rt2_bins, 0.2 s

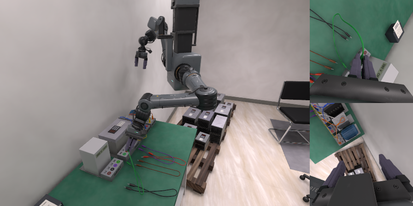R 312 -185 482, 18 5 -98, 61 -79 7, 94. L 459 533 212, 46 27 -85, 89 -6 46, 10. Base. Camera 417 1217 817, -14 -88 -45, -99 17 -2

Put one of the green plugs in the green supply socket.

0 128 128 128 128 128 128 0 125 114 125 157 131 71 254 128 128 128
